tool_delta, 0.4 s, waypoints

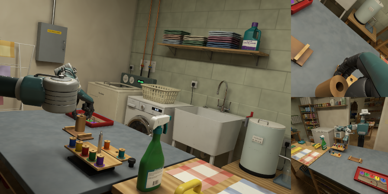R -255 299 1106, 0 100 0, 70 0 71, 37, tips 15 21 124, 24 72 125, 6 73 125, -10 41 57, -22 41 52. Base. Camera 454, 2 15 99, 99 -15 0

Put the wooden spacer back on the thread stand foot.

R430499441500500500485t501517496i499491498m499490497r500503498l500501498 B500500500
